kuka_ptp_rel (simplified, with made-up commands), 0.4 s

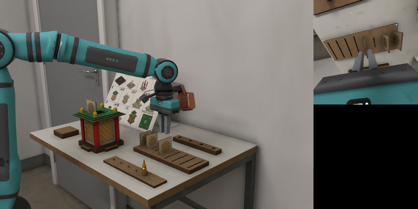R joints 14 -1 107 0 75 -27, 620 -139 106, -1 0 -100, -23 97 0, 15. Camera 22 -1142 502, 48 84 -25, 87 -50 -2

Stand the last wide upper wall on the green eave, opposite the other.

PTP_REL {A1 0.04, A2 0.15, A3 0.34, A4 -0.01, A5 -0.48, A6 -0.03}
